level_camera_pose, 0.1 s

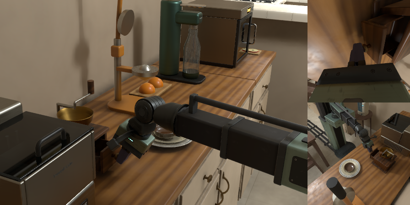R -75 576 1004, -41 89 19, -81 -45 38, 0. Camera 627, 1 38 93, 100 -2 0
R481644501459589519419455538000

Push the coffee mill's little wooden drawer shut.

R477644503458589519420454538000
